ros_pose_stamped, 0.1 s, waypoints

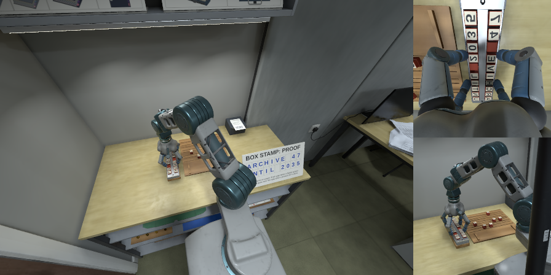R 580 219 49, 1 0 -100, 69 72 1, 83, tips 0 -51 157, 52 0 157, 0 51 157, -51 0 157. Base. Camera 19 143 752, 68 -17 -71, -24 -97 0
pose: {position: {x: 0.5804, y: 0.2185, z: 0.0492}, orientation: {x: 0.374, y: 0.927, z: 0.002, w: 0.002}}
gripper: {position: 0.0827}
thumb: {thumb_x: 0.0000, thumb_y: -0.0505, thumb_z: 0.1568}
index: {index_x: 0.0518, index_y: 0.0000, index_z: 0.1572}
middle: {middle_x: 0.0000, middle_y: 0.0512, middle_z: 0.1572}
ring: {ring_x: -0.0511, ring_y: 0.0000, ring_z: 0.1570}
base: {forward: 0.0000, left: 0.0000, turn_left: 0.000}

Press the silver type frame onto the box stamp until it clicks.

pose: {position: {x: 0.5803, y: 0.2187, z: 0.0479}, orientation: {x: 0.376, y: 0.926, z: -0.001, w: -0.001}}
gripper: {position: 0.0725}
thumb: {thumb_x: 0.0000, thumb_y: -0.0495, thumb_z: 0.1568}
index: {index_x: 0.0527, index_y: 0.0000, index_z: 0.1572}
middle: {middle_x: 0.0000, middle_y: 0.0522, middle_z: 0.1572}
ring: {ring_x: -0.0521, ring_y: 0.0000, ring_z: 0.1570}
base: {forward: 0.0003, left: 0.0000, turn_left: 0.000}
